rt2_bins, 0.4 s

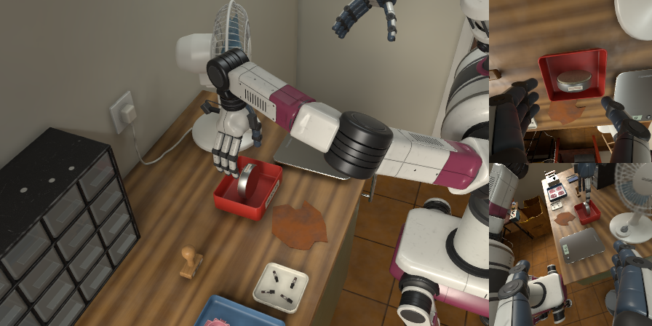R 483 -65 294, 8 78 -62, 96 -23 -16, 126, tips 0 -75 145, 23 74 147, 0 74 147, -23 74 147. L 655 339 144, -8 1 -100, -20 -98 1, 100, tips 0 59 146, 23 -58 147, 0 -58 147, -23 -58 147. Camera 264 1080 904, 34 -65 -68, -91 -42 -5

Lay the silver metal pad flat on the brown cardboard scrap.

0 128 128 128 128 128 128 0 128 128 128 128 128 128 128 128 128 128 128 128 131 125 126 127 131 128 47 128 128 128 128 128 128 128 128 128 128 128 128
